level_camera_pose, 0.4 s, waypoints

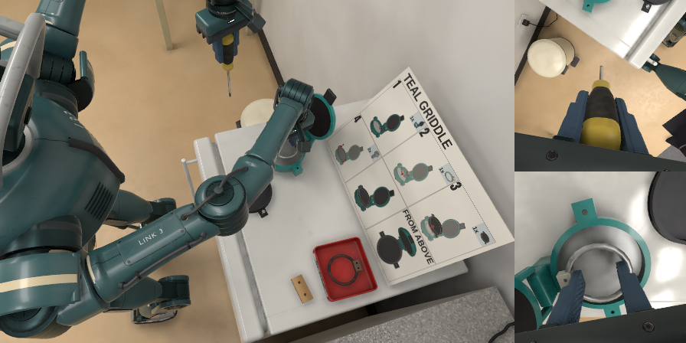R 108 832 482, -1 100 0, -86 -1 -50, 38. L -44 631 603, 0 100 -1, -80 0 -60, 29. Base. Camera 1743, 4 90 43, 100 -4 0
R527708370499600500414499450038 L489658401500600499420500440029 B500500500

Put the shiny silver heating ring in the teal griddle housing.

R527709371499600500414499450046 L489658401500600499420500440000
